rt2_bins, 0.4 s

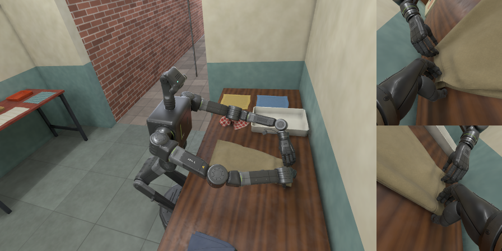R 666 -79 19, 19 8 -98, 14 99 10, 43, tips 15 18 125, 21 75 126, 4 75 125, -12 76 122, -28 78 110. L 670 79 18, 19 -8 -98, -14 98 -10, 42, tips 15 -18 124, 21 -76 125, 4 -75 125, -13 -76 122, -27 -78 109. Base. Camera 507 -894 986, -33 75 -58, 94 31 -13

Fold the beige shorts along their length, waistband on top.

0 128 128 127 128 128 128 144 128 128 128 128 128 128 128 128 128 128 128 128 128 128 128 128 127 126 128 128 128 142 128 128 128 128 128 128 128 128 128 128 128 128 128 128 128 128 128 128
